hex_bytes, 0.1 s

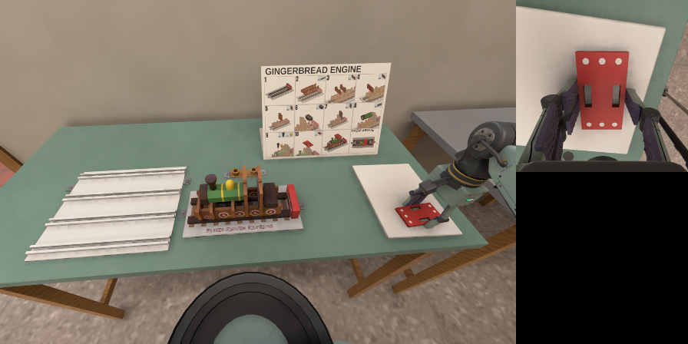R 448 478 284, 0 100 0, 17 0 -99, 58. Base. Head -5 48. Camera 500, 0 74 67, 100 0 0

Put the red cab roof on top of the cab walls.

8007FF7CF80080080087A800800800800800
